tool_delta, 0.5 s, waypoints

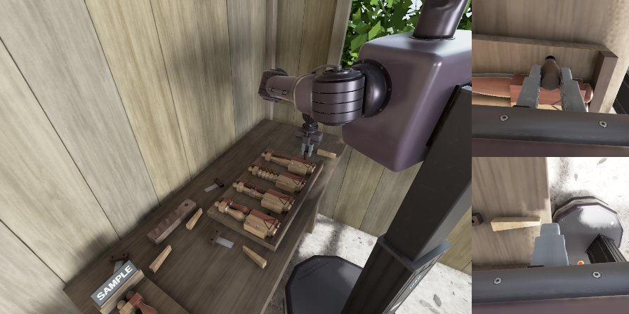R 514 615 985, 0 100 0, 84 0 -55, 0. L 305 665 919, 0 100 0, 83 0 -56, 21. Base. Camera 1546, -4 59 81, 100 6 0

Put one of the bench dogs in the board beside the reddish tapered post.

R500500500500500500501 L499500512501500501479 B500500500
